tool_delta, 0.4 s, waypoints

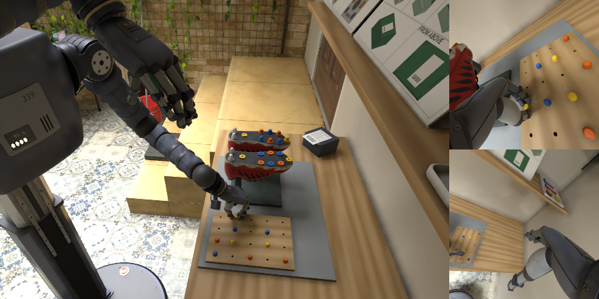R -106 230 415, 0 100 0, 89 0 -45, 96, tips 15 -12 123, 21 106 124, 4 106 125, -13 107 122, -28 104 102. L 43 806 659, 0 100 0, -98 0 -20, 10, tips 15 -32 125, 24 -56 126, 6 -57 126, -10 -41 66, -21 -39 60. Base. Camera 843, 0 61 79, 100 0 0

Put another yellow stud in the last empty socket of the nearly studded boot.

R500500500 L500500498499499499490t501490498i499502498m500505498r500500496l501500497 B500500500
